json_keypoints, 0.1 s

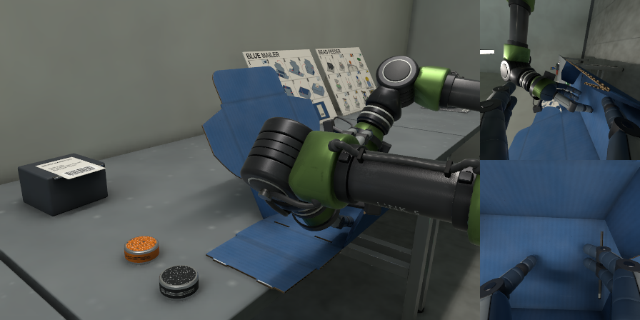R 551 -110 21, 31 0 -95, 13 -99 4, 70, tips 0 -44 145, 12 43 147, -12 43 146. L 481 1 99, 3 -100 -7, 0 7 -100, 126, tips 0 74 146, 12 -74 147, -12 -74 146. Base. Camera 238 573 317, 61 -73 -30, -77 -64 1
{"right": {"points": [512.9, -110.5, 135.3, 544.8, -65.7, 19.6, 556.5, -154.5, 23.3], "thumb": [0.0, -44.0, 145.2], "index": [11.5, 42.7, 146.5], "middle": [-11.5, 42.9, 146.1]}, "left": {"points": [477.2, 120.3, 106.5, 481.5, 5.4, 25.7, 480.9, -4.3, 171.5], "thumb": [0.0, 74.1, 145.9], "index": [11.5, -74.1, 146.5], "middle": [-11.5, -73.7, 146.5]}, "base": [0.0, 0.0, 0.000]}

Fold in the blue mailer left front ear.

{"right": {"points": [512.5, -110.4, 119.8, 543.2, -63.4, 3.7, 555.6, -157.2, 7.6], "thumb": [0.0, -48.7, 146.5], "index": [11.5, 42.5, 146.5], "middle": [-11.5, 42.8, 147.7]}, "left": {"points": [491.9, 143.8, 114.9, 498.4, 29.5, 33.6, 499.3, 19.2, 179.3], "thumb": [0.0, 75.1, 145.9], "middle": [-11.5, -73.4, 146.9]}, "base": [-0.2, 0.0, 0.000]}
